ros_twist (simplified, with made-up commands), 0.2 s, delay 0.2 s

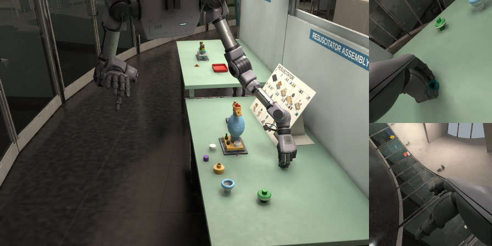R 450 -343 472, 69 -31 -65, 71 12 69, 96, tips 15 -12 123, 26 105 124, 5 106 125, -16 106 122, -40 102 103. L 470 390 17, 0 0 -100, -94 34 0, 26, tips 15 -25 125, 22 -65 126, 5 -66 125, -11 -40 66, -27 -38 59. Base. Camera 1504 -555 916, -82 35 -45, 40 91 -2

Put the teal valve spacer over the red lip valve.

right_twist: {linear: {x: 0.000, y: 0.000, z: 0.000}, angular: {x: 0.00, y: 0.00, z: 0.00}}
right_gripper: {position: 0.096}
right_thumb: {thumb_x: 0.000, thumb_y: 0.000, thumb_z: 0.000}
right_index: {index_x: 0.000, index_y: 0.000, index_z: 0.000}
right_middle: {middle_x: 0.000, middle_y: 0.000, middle_z: 0.000}
right_ring: {ring_x: 0.000, ring_y: 0.000, ring_z: 0.000}
right_little: {little_x: 0.000, little_y: 0.000, little_z: 0.000}
left_twist: {linear: {x: 0.001, y: 0.000, z: 0.011}, angular: {x: 0.00, y: 0.00, z: 0.00}}
left_gripper: {position: 0.009}
left_thumb: {thumb_x: 0.001, thumb_y: -0.044, thumb_z: -0.011}
left_index: {index_x: -0.003, index_y: 0.027, index_z: -0.004}
left_middle: {middle_x: 0.000, middle_y: 0.000, middle_z: -0.005}
left_ring: {ring_x: 0.000, ring_y: 0.000, ring_z: -0.008}
left_little: {little_x: 0.000, little_y: 0.000, little_z: -0.008}
cmd_vel: {linear: {x: 0.000, y: 0.000}, angular: {z: 0.00}}
